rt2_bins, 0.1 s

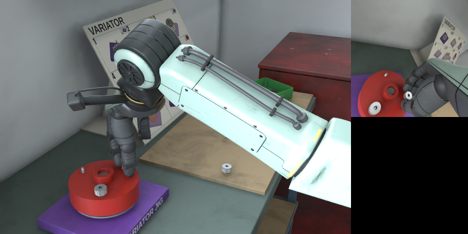R 613 -51 892, -1 0 -100, 71 -70 -1, 18, tips 19 38 148, 32 74 149, 9 76 150, -14 51 68. Camera 238 451 1278, 44 -79 -43, -88 -48 0

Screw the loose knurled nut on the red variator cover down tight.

0 128 128 128 128 128 156 212 128 126 128 127 129 128 128 128 128 129 127 131
